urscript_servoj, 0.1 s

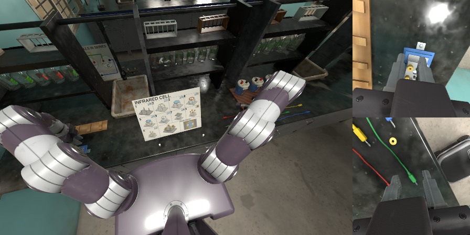R joints 57 35 26 83 0 37 54, 296 -555 105, 0 1 -100, -93 37 0, 40. L joints 41 37 26 74 0 43 -130, 409 488 113, -1 0 -100, -100 -2 1, 24. Torso joints 804. Base. Camera 10 -19 786, 52 -13 -84, -24 -97 0
servoj([1.0013, 0.6040, 0.4513, 1.4441, 0.0055, 0.6475, 0.9470]) # right
rq_move(147) # right
servoj([0.7115, 0.6470, 0.4617, 1.2963, -0.0047, 0.7420, -2.2605]) # left
rq_move(190) # left
set_torso([0.804])
set_base([0.000, 0.000, 0.0000])

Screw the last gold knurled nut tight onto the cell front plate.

servoj([1.0482, 0.7901, 0.4051, 1.2641, -0.0045, 0.6705, 0.8731]) # right
servoj([0.7067, 0.6395, 0.4628, 1.3043, 0.0021, 0.7469, -2.2598]) # left
set_base([0.000, 0.000, -0.0001])
